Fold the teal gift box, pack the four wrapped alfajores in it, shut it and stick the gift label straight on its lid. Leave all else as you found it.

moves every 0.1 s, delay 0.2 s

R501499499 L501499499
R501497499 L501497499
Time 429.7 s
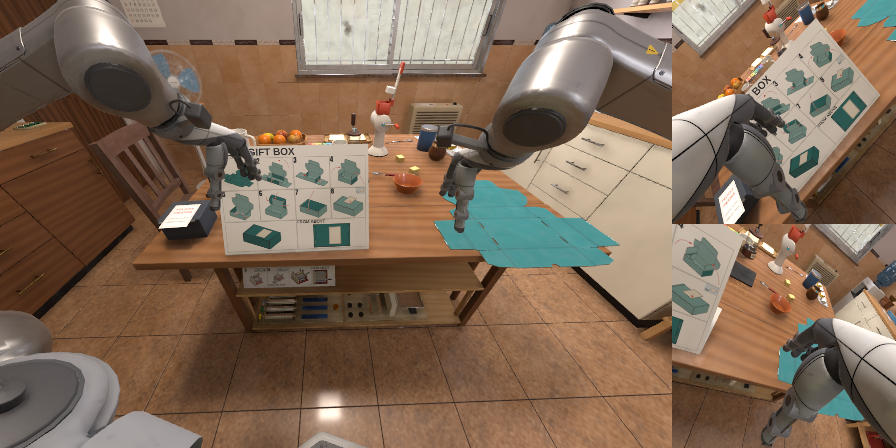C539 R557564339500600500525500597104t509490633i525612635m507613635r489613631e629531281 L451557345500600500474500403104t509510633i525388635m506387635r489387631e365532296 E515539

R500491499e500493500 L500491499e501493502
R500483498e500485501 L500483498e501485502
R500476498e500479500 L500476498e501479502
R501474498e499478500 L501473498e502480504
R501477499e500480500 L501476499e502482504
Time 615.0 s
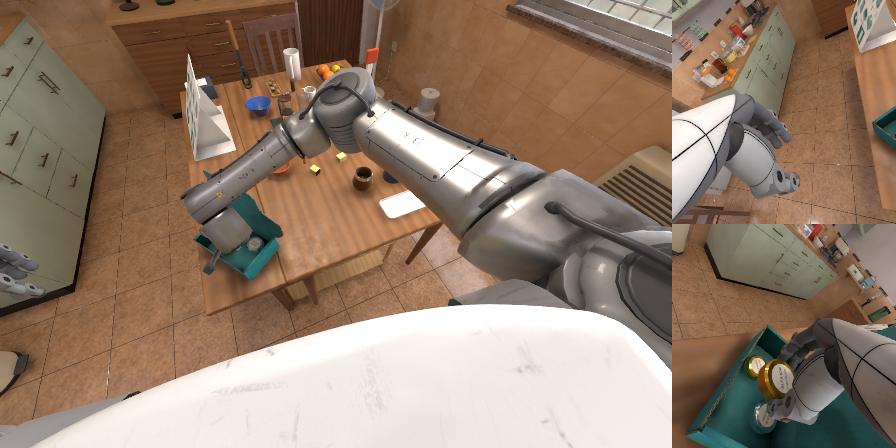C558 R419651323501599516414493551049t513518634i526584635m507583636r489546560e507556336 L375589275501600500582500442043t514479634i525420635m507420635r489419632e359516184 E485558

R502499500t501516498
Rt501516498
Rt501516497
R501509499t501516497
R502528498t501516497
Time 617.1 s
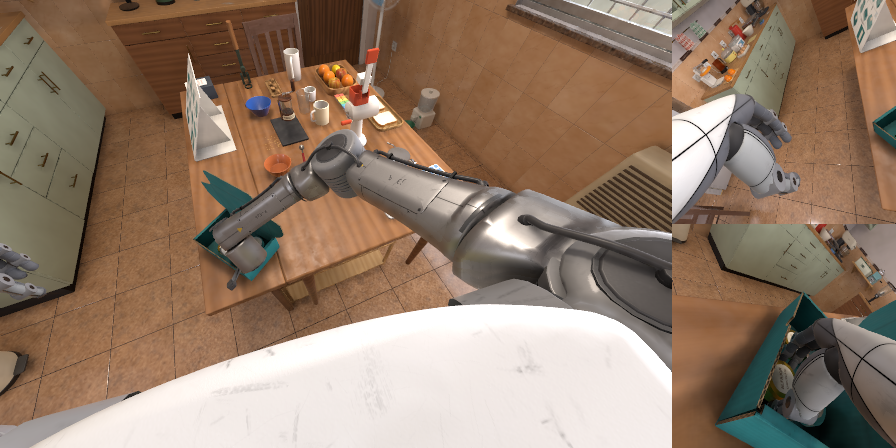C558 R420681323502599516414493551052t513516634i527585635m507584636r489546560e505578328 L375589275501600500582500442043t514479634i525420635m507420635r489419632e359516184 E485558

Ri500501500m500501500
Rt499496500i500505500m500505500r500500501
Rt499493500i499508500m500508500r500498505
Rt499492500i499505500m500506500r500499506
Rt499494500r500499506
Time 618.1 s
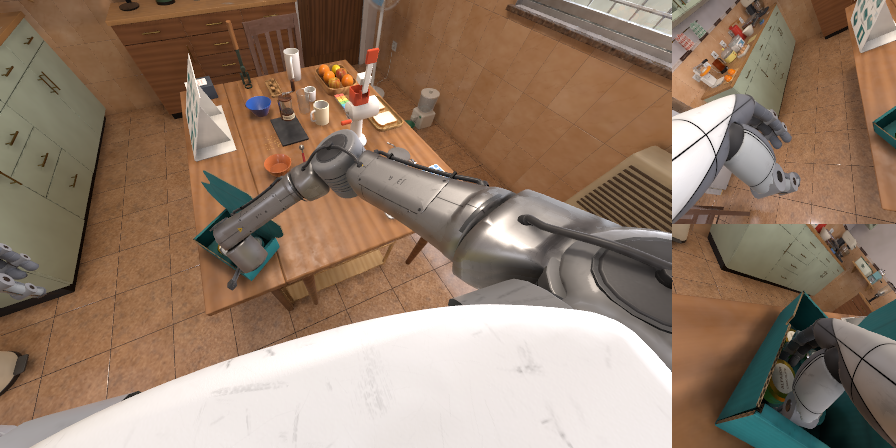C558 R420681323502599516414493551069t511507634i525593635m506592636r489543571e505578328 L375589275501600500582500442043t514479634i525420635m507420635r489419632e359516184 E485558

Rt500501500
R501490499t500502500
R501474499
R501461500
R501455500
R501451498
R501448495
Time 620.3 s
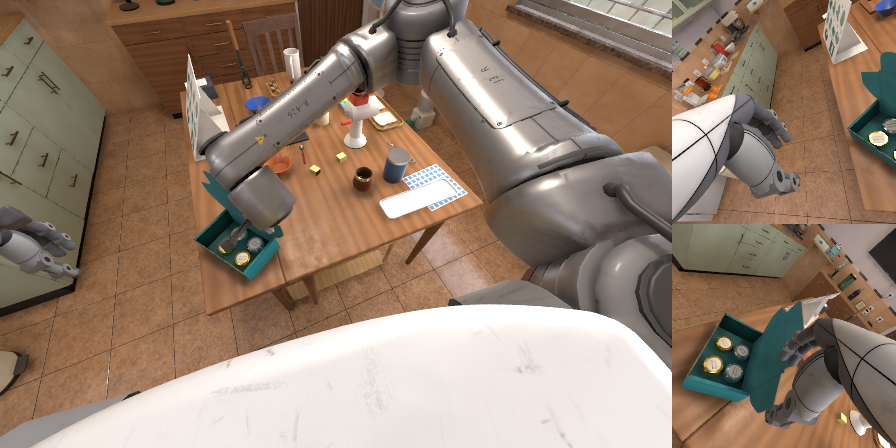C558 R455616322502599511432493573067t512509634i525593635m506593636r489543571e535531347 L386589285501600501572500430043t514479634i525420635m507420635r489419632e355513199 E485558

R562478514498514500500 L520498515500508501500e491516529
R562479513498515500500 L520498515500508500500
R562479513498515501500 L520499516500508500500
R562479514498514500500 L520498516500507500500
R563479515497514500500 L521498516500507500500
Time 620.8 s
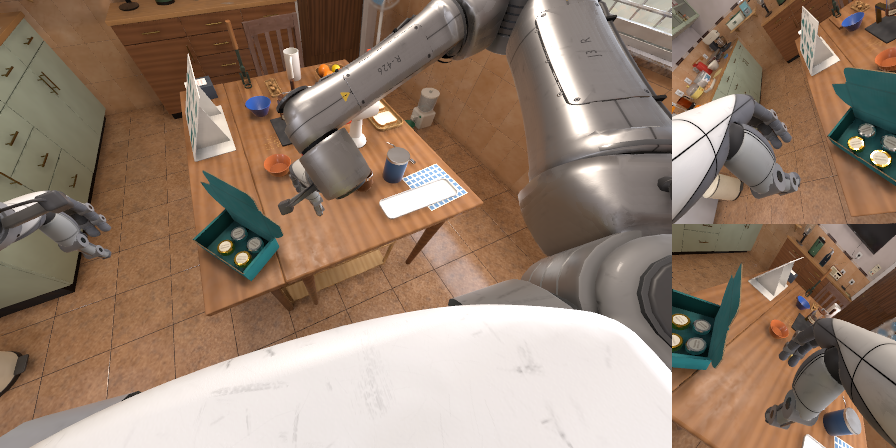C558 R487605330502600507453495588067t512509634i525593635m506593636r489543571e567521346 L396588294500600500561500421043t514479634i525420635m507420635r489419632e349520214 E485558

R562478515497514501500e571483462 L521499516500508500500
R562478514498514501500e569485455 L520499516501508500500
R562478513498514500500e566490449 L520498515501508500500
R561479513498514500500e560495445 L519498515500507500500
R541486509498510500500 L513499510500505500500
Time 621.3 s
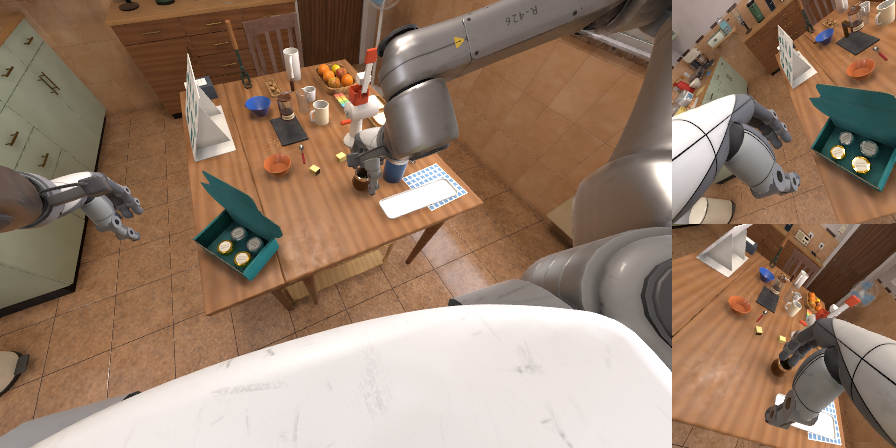C558 R520593338500600502477498597067t512509634i525593635m506593636r489543571e605512328 L406588303500600500549500413043t514479634i525420635m507420635r489419632e347527230 E485558

R517494503
L499500500
hold
hold
hold
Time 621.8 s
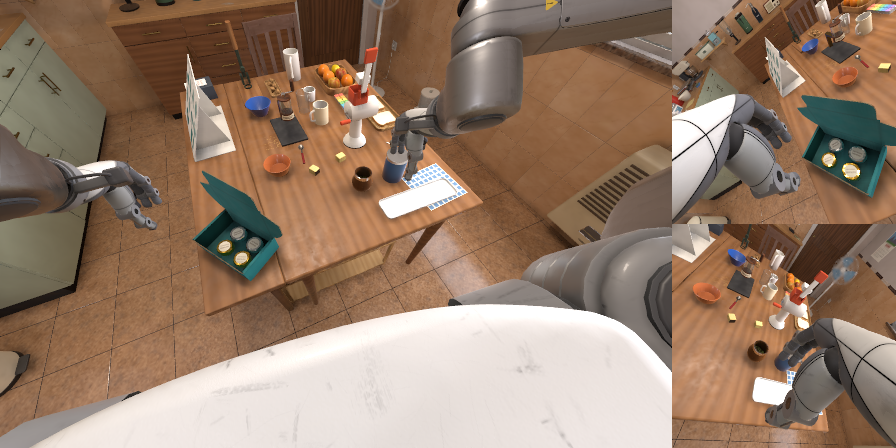C558 R537587342500600500491500600067t512509634i525593635m506593636r489543571e622510312 L411588308500600500542500409043t514479634i525420635m507420635r489419632e347529239 E485558

hold
R501499498
hold
hold
hold
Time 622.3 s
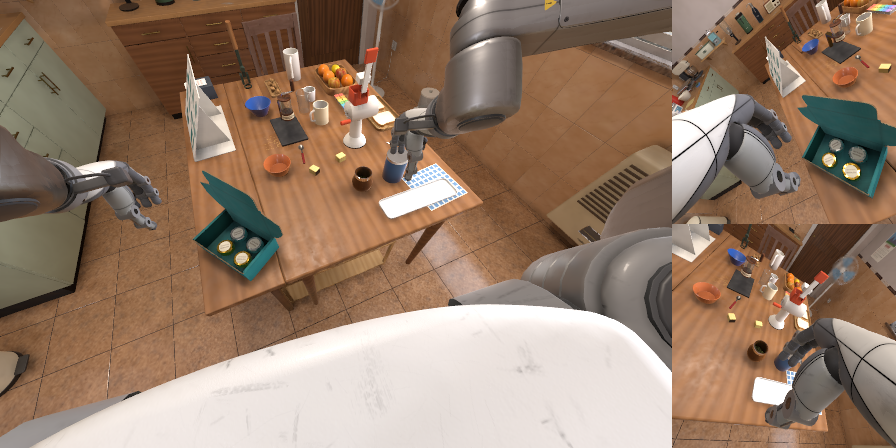C558 R537587342500600500491500600067t512509634i525593635m506593636r489543571e622510312 L411588308500600500542500409043t514479634i525420635m507420635r489419632e347529238 E485558

B500503499
B499509497
B497516494
B496523491
B495530488
B494537486
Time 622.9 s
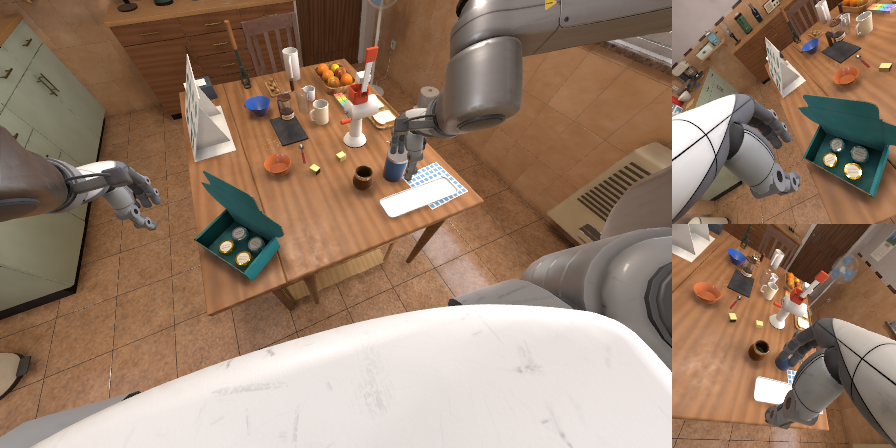C558 R536588341500600499491501600067t512509634i525593635m506593636r489543571e621510311 L411588307500600500542500409043t514479634i525420635m507420635r489419632e346529238 E485558

B493544483
B492550481
B491554479
B491559477
B491563475
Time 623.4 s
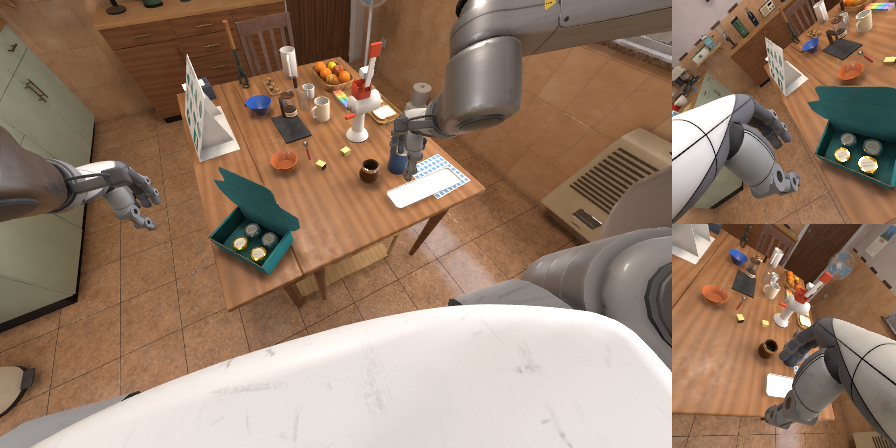C558 R536587341500600500491500600067t512509634i525593635m506593636r489543571e622510312 L411588307500600500542500409043t514479634i525420635m507420635r489419632e347529238 E485558

B490566475
B489569474
B489571473
B489572472
B490571472
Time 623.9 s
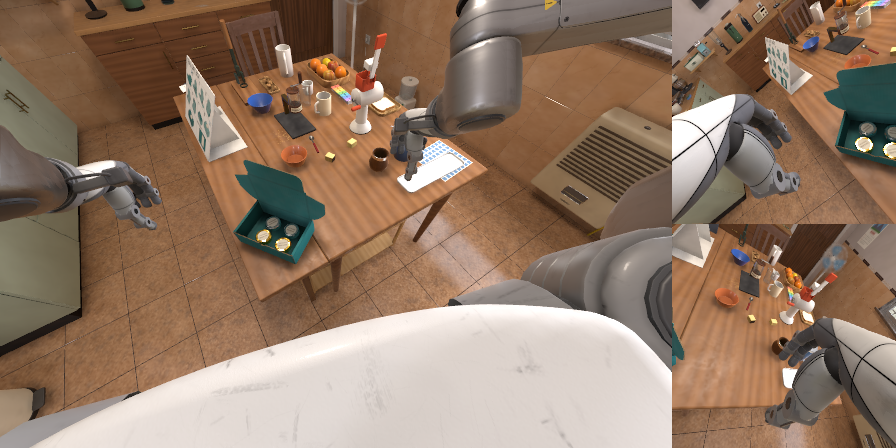C558 R537587342500600500491500600067t512509634i525593635m506593636r489543571e622510312 L411588308500600500542500409043t514479634i525420635m507420635r489419632e347529238 E485558

B490571472
B489570473
B489568474
B490565475
B491561477
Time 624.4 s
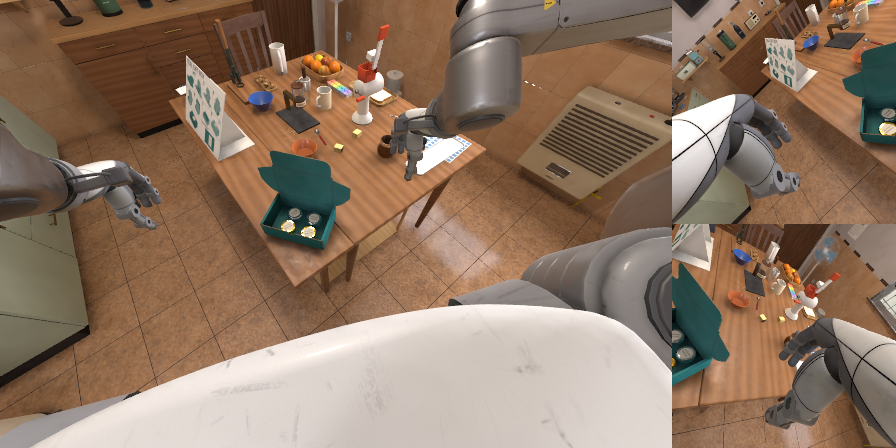C558 R537587342500600500491500600067t512509634i525593635m506593636r489543571e623510312 L411588308500600500542500409043t514479634i525420635m507420635r489419632e348529239 E485558

B492557479
B492551480
B493546482
B494540484
B494534487
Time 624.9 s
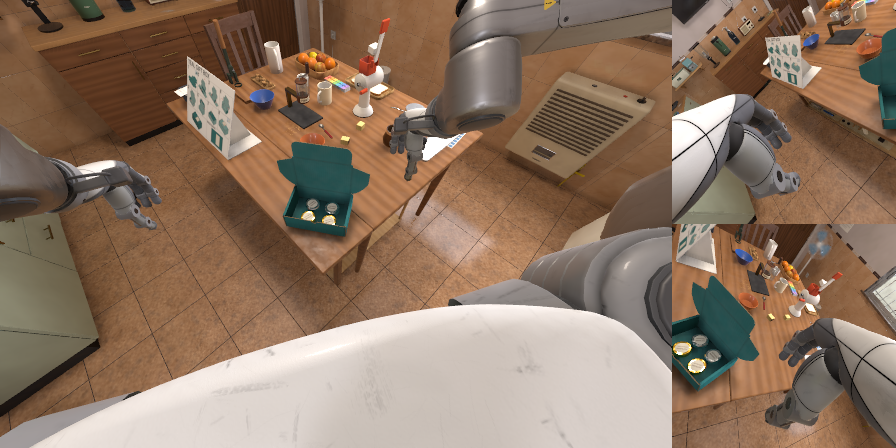C558 R537587342501600500491500600067t512509634i525593635m506593636r489543571e623510312 L411588308501600500542500409043t514479634i525420635m507420635r489419632e348529239 E485558

B495526490
B497520492
B498512495
B499505497
B502505491
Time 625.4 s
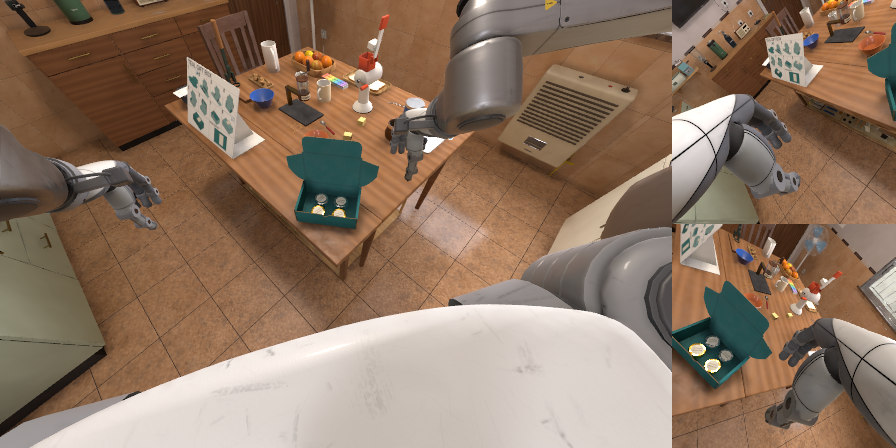C558 R537587342501600500491500600067t512509634i525593635m506593636r489543571e623510312 L411588308501600500542500409043t514479634i525420635m507420635r489419632e348529239 E485558

B506511477
B509518461
B513524448
L496501499500500500500 B516529439
L498500499 B517532432
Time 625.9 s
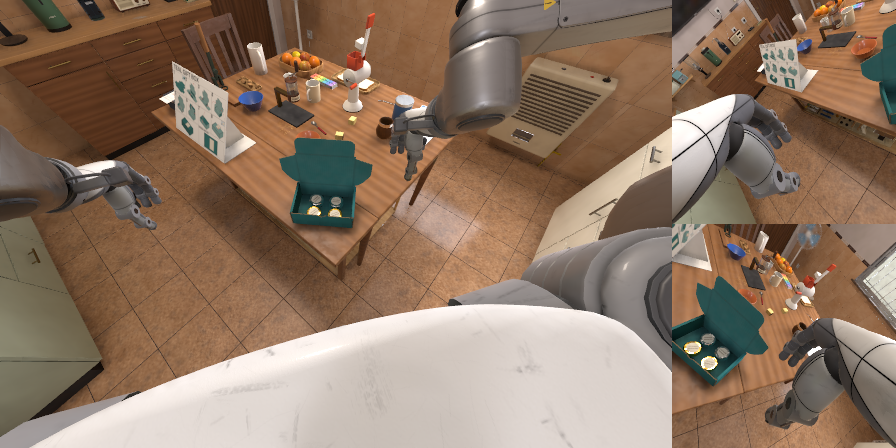C558 R536588342500600500491500600067t512509634i525593635m506593636r489543571e621510312 L411587308500600500542500409043t514479634i525420635m507420635r489419632e346529239 E485558

B517531431
B516529435
B514526443
B511521454
B508514469
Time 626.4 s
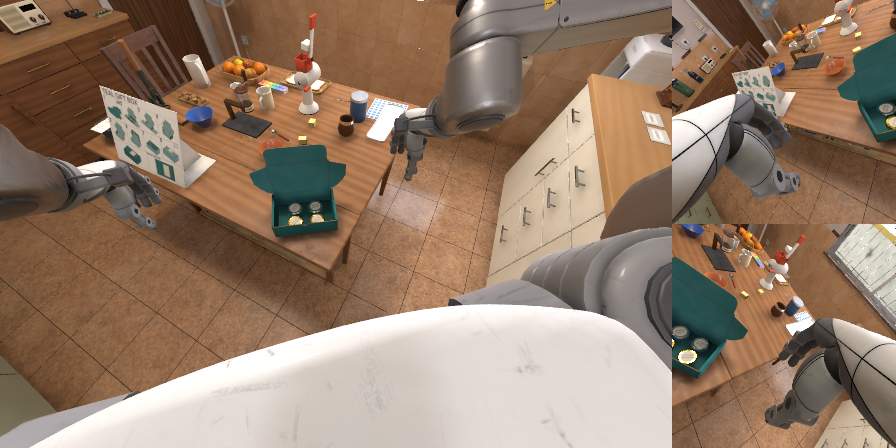C558 R537587342500600500491500600067t512509634i525593635m506593636r489543571e623510312 L411588308500600500542500409043t514479634i525420635m507420635r489419632e348529239 E485558

B503506486
hold
hold
hold
hold
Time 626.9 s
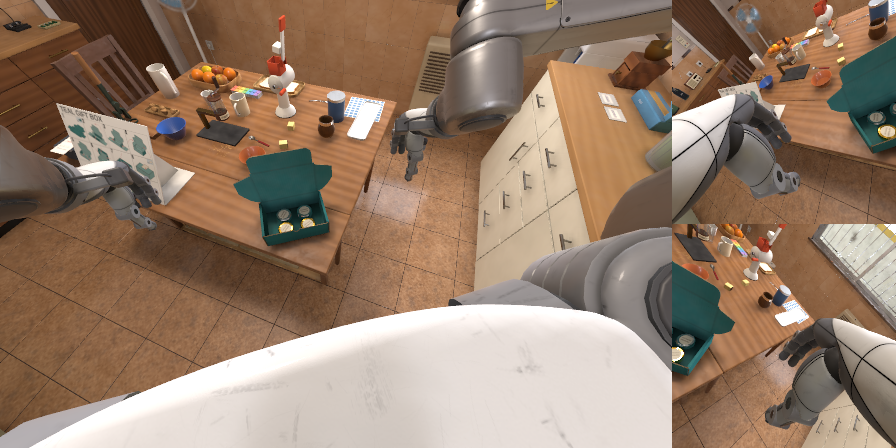C558 R537587341500600500491500600067t512509634i525593635m506593636r489543571e623510311 L411588307500600500542500409043t514479634i525420635m507420635r489419632e348529238 E485558

hold
hold
hold
hold
hold
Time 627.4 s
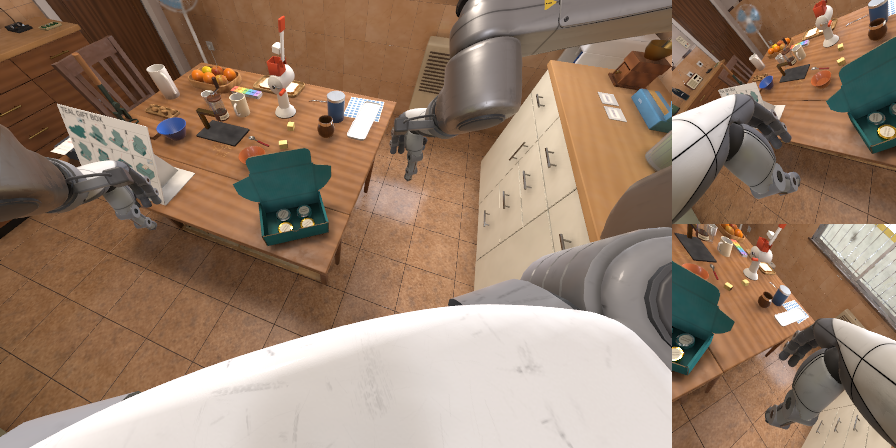C558 R537587342500600500491501600067t512509634i525593635m506593636r489543571e623510312 L411588308500600500542500409043t514479634i525420635m507420635r489419632e348529239 E485558

hold
R500502499 L500502499
R500508499e499509501 L500508499e500509501
R500514499e499516501 L500514499e500516501
R501519499e500520501 L501518499e500521501
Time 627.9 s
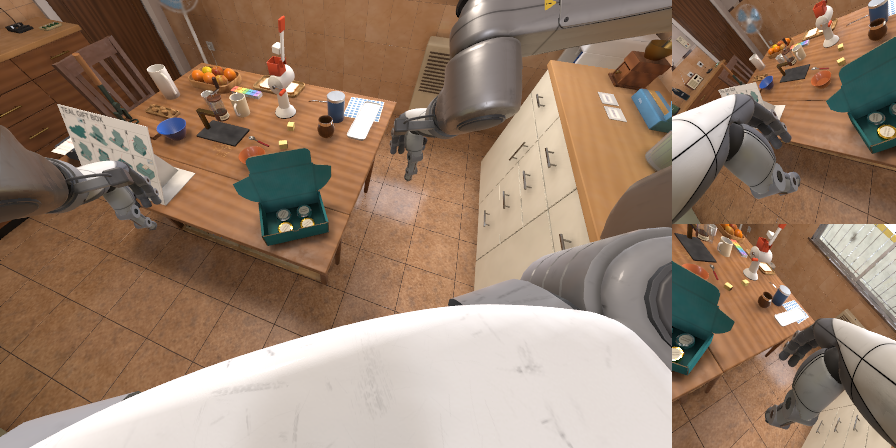C558 R537588342500600500491500600067t512509634i525593635m506593636r489543571e622510312 L411588308500600500542500409043t514479634i525420635m507420635r489419632e347530239 E485558

R501523499e499521503 L501523499e500523502
R500523499e498522503 L501524499e500523502
R500522499e499522502 L500522499e500522501
R500520499e499522501 L500520499e500522501
R501520498e500521501 L500519499e500522501
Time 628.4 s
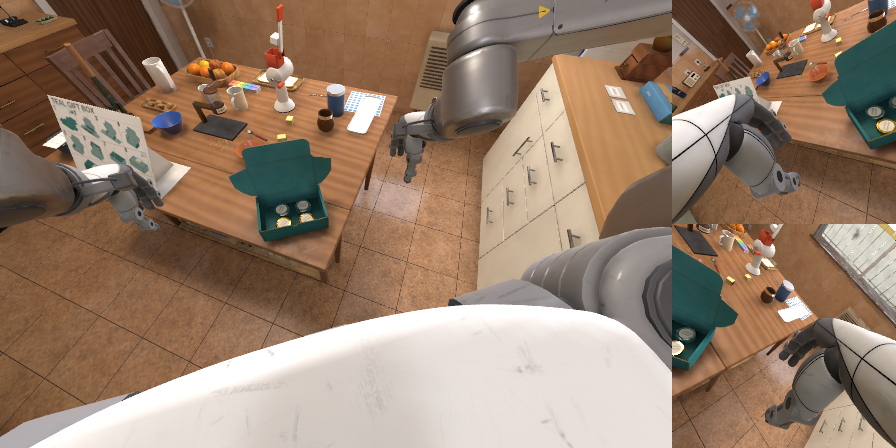C558 R537589342500600500491501600067t512509634i525593635m506593636r489543571e622511313 L411590308500600500542500409043t514479634i525420635m507420635r489419632e347530239 E485558

R501518498e499520501 L500518499e500520501
R500517499e499519501 L501517499e500519501
R500518499e499520501 L501518499e500520501
R500520499e499521501 L500520499e500521501
R501520499e499521501 L500520499e500522501
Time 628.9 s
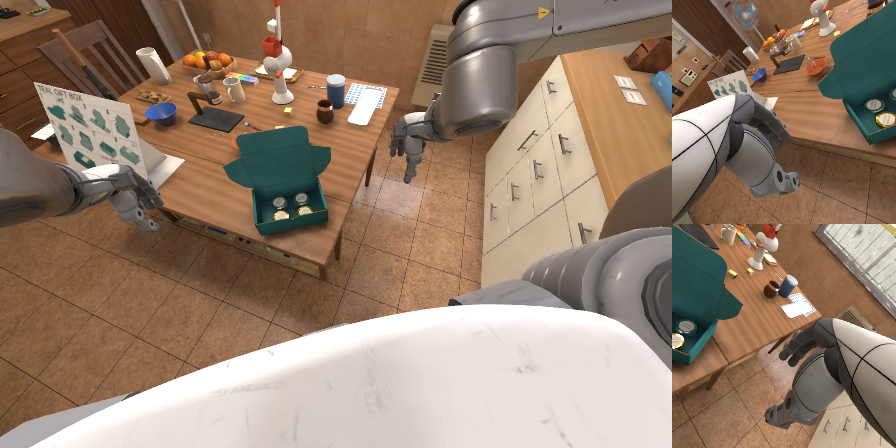C558 R537589342500600500491500600067t512509634i525593635m506593636r489543571e622511313 L411590308500600500542500409043t514479634i525420635m507420635r489419632e347530239 E485558

R500519499e499520501 L500519499e500521501
R500519499e499520501 L501519499e500521501
R500520499e499522501 L501520499e500522501
R501521499e500523501 L500521499e500523501
R501520499e500521501 L500519499e500521500
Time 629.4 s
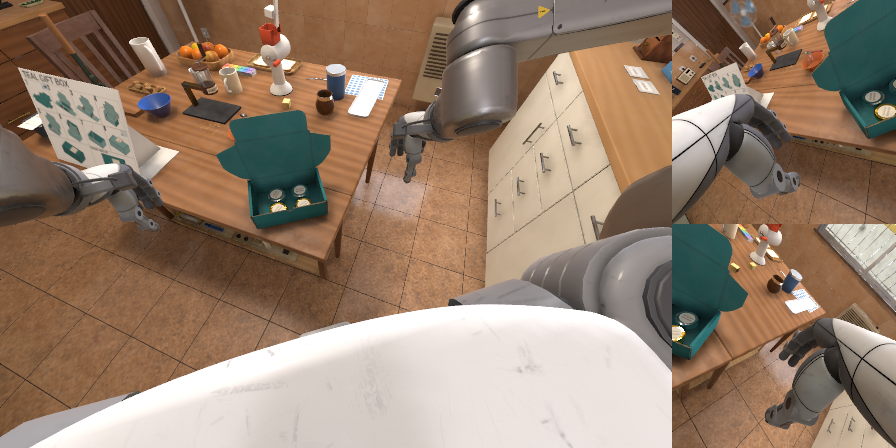C558 R536589342500600500491500600067t512509634i525593635m506593636r489543571e622511313 L411589308500600500542500409043t514479634i525420635m507420635r489419632e347530239 E485558

R500515499e500518499 L500515499e500518500
R500508499e500513498 L500509499e500513500
hold
hold
hold
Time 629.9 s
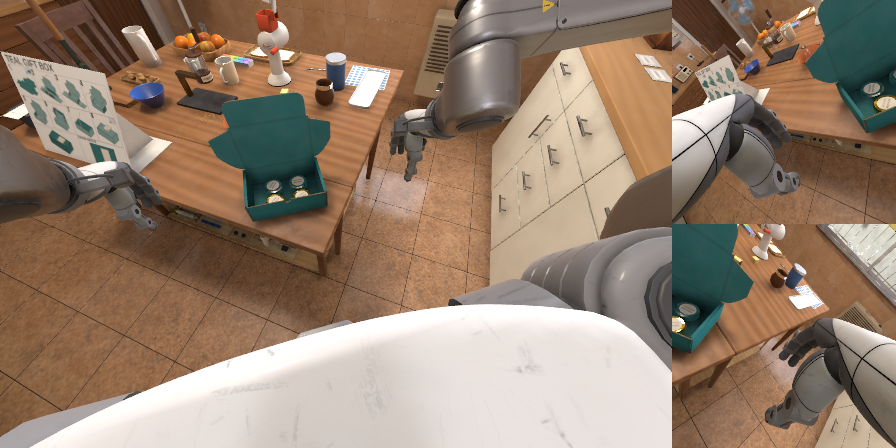C558 R537587342500600500491500600067t512509634i525593635m506593636r489543571e622510312 L411588308500600500542500409043t514479634i525420635m507420635r489419632e348529239 E485558

L501500499
hold
E504498
E522485
E547468
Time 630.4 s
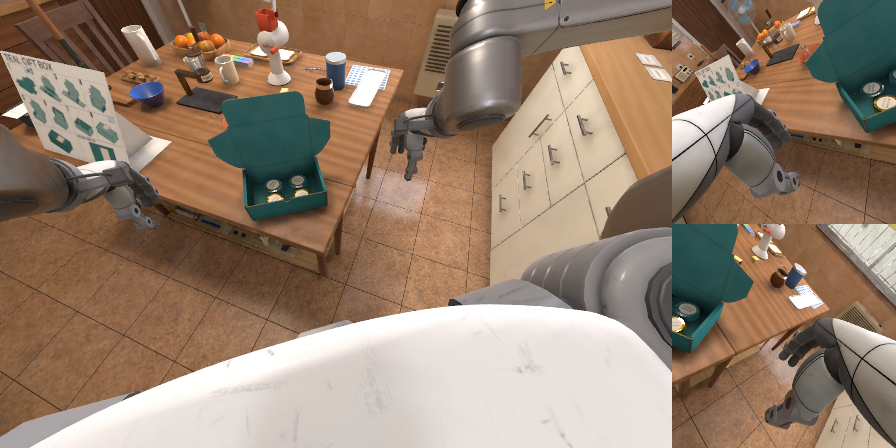C558 R537587342500600500491500600067t512509634i525593635m506593636r489543571e622510312 L411588308500600500542500409043t514479634i525420635m507420635r489419632e348529239 E485558

E564456
E560458
hold
hold
hold
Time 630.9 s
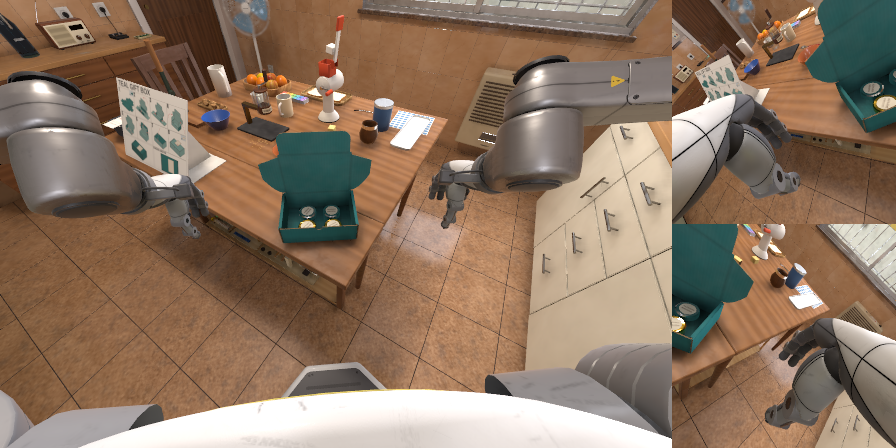C550 R560591329500600500513500599067t512509634i525593635m506593636r489543571e637513281 L430591323500600500521500402043t514479634i525420635m507420635r489419632e353533270 E498550

hold
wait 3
Li500499500
Lt499505501i500493502m500496501r500504499
Lt497516502i500482502m500487502r499520489
Lt496525500i500478500m500476501r499535469
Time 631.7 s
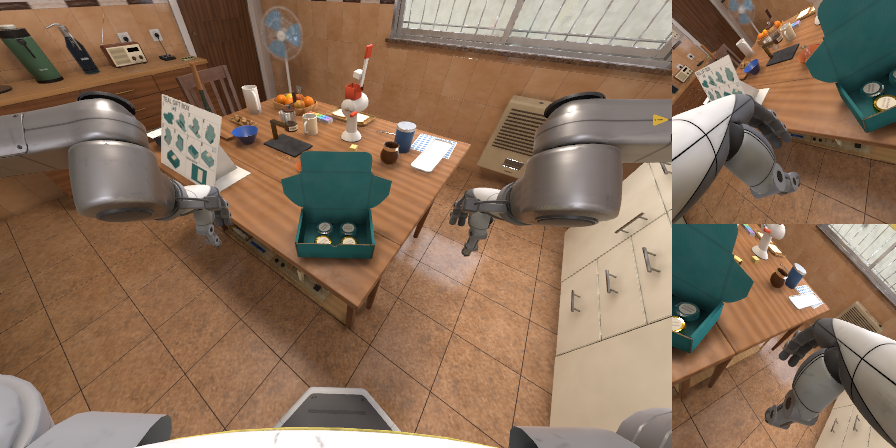C547 R567592324500600500519500598067t512509634i525593635m506593636r489543571e641515272 L437592327500600500515500401044t514479634i525419636m507419635r489419631e356534279 E501547

Lt496524498i500481498m500474499r500531451
Li500487498m500482498r501515459
Li501492499r501503478
Lr501499490
hold
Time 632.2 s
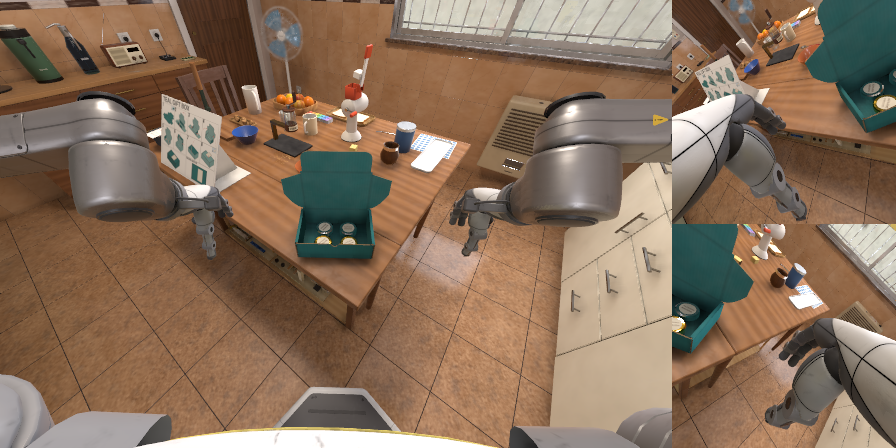C547 R567592324500600500519500598067t512509634i525593635m506593636r489543571e641515272 L437592327500600500515500401104t509509633i525389635m507389635r489458578e356534279 E501547

R499501504500500502500i500497500m500497500 L504502502499496498500t501496500i500501500m500503500
R496506516501500506500t501504500i500494500m500494500 L513508511496486495500t501492501i500504500m500507500
R494511526502500510500t501507500i500491500m500491500 L522514520493478492500t502490500i500507499m500510500
R494513531503500512500t502510500i500495500m500495500 L526517524492475490500t502490500i500505498m500510500
R494512531503500512500t501508500i500495500m500495500 L526516522493474490500t502490500i500504498m500510500
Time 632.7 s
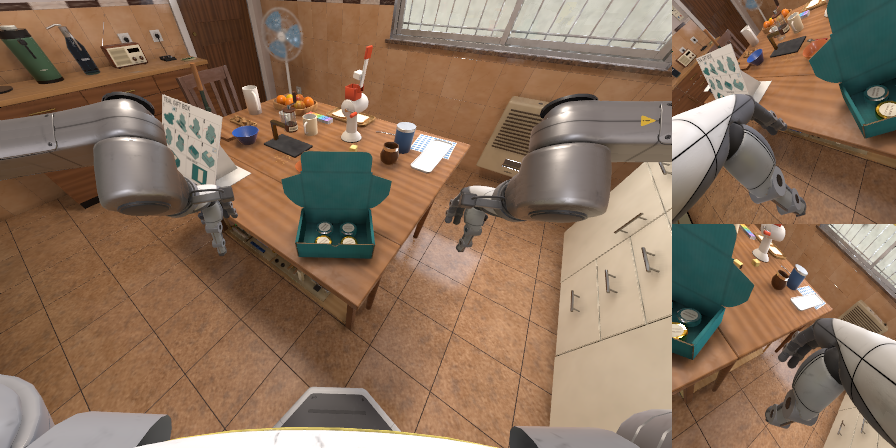C547 R565593329495600500519501598061t512511634i525588635m506588636r489543571e641516273 L441595330506600496528495404093t510503634i525396637m507393635r489457572e359537285 E501547

R494510528503500512500t501503500i500496500m500496500 L525515520493474491500t502490500i500505499m500510500
R493510528504500512500i500499500m500499500 L525515520493475491500t502490500i500507500m500511500
R493511530504500512500t500505499i500497500m500497499r500500499 L525516520493475490500t502490500i500509500m500511500
R493512530503500512500t500502500i500499500m500499500r500501500 L524517520493474490500t502490500i500510500m500510500
R493512530503500512500t500505499i500497499m500497499e495511514 L524517521493474490500t500497500i500511500m500505500
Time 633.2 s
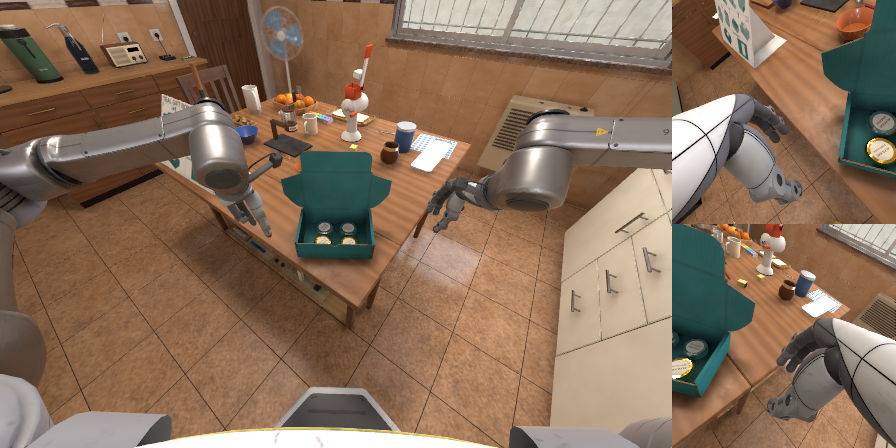C547 R561600345474596504519501598046t513520634i525582635m506582636r489543571e641522276 L455603342528596489566473430063t512487634i525405635m507410635r489457572e374550305 E501547

R493512530503501512500t500499500i501500500m501500500r500500501e495513515 L524516521494475490500t500498500i500505500m500504500
R492511530503501512500i500501500e496518515 L525516520494475490500t500498500i500505500
R493512529504500512500e495518515 L525516519493474490500t500499500i500501500
R493512530504500512500m500501500 L524516519493474490500t501489499i500506500m500506499r500500498
R493510525503501510500 L520513516495479491500t500499500i500502500m500501500r500500499
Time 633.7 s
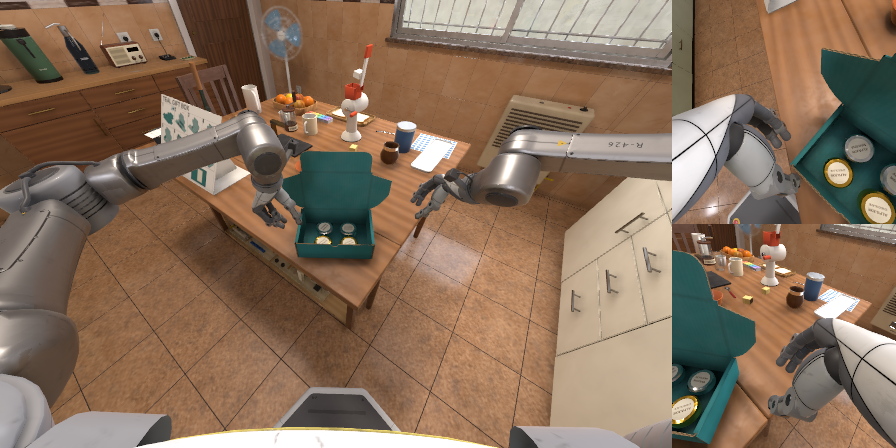C547 R556607362454588508519501598042t514522634i526580635m507580635r489544572e639530283 L469613354549587495583452473046t514480634i525417635m507419635r489457572e387562315 E501547

R496505513502501506500 L511507508497489495500t500494500i500504500m500503500
Lt499504500i500499500m500497500r500500501
Lt499503500m500498500
L499499498501500500500
hold
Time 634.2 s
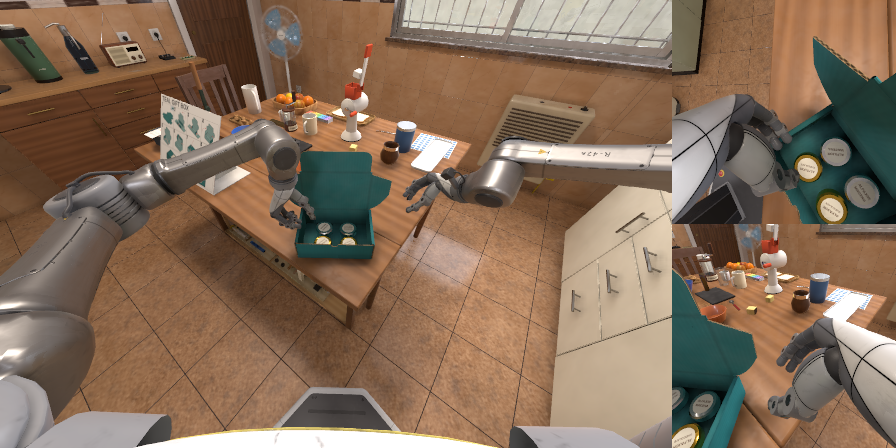C547 R553610371444582511519500598043t514522634i525580635m507581635r489543572e637535287 L477617359557582502582443498039t514476634i525421635m507421635r489457571e395570318 E501547

hold
hold
hold
R498498499 L498498500
hold
R498499499 L498499500
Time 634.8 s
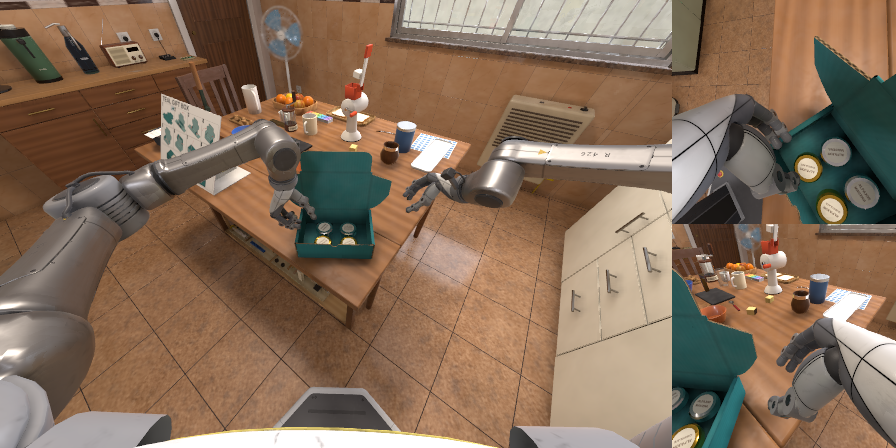C547 R553610371444582511519500598043t514522634i525580635m507581635r489543572e637535287 L477617360557582503582443497042t514478634i525420635m507420635r489457571e395570318 E501547

hold
hold
L499509499
L499518499500501500500
R499500500 L499517499
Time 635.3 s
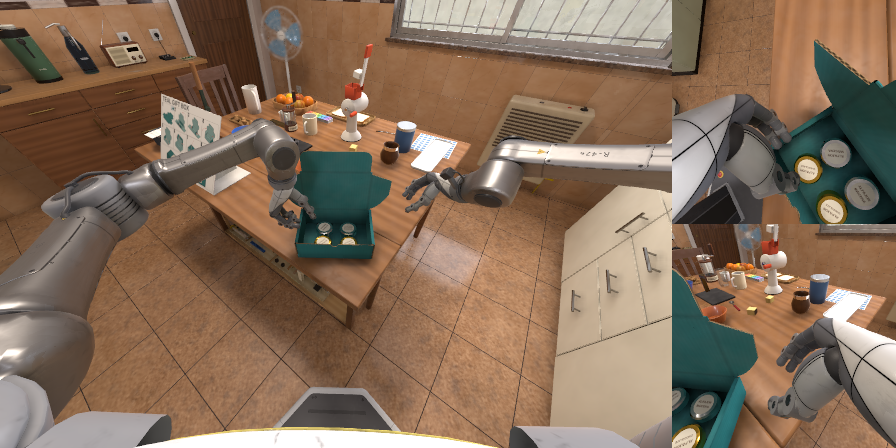C547 R553610371444582511520500598043t514522634i525580635m507581635r489543572e637535287 L476617360557582503582443497042t514478634i525420635m507420635r489457571e394570318 E501547

R497501504 L499512499
R492507515 L499507499
R486513526 L500507499m501496502
R478513522500501500500 Li500495501m500494502
R472509510 L501506499500500499500m501492503
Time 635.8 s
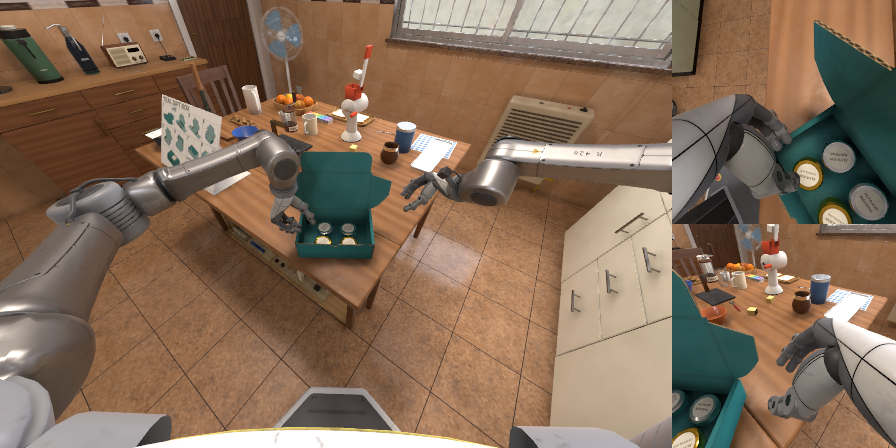C547 R552611374444582511519500598043t514522634i525580635m507581635r489543572e635537291 L476623361557582503582443496038t514478634i525423634m507424633r489457571e394573318 E501547

R474505496501502499500 Li501492502m501490504
R479503486 Li501491502m501489504
R486502479500504500500 Li501490502m501488504
R490501477500505500500 Li501489502m501487504
R489500476500506500500i500498500 Li501489502m501486504
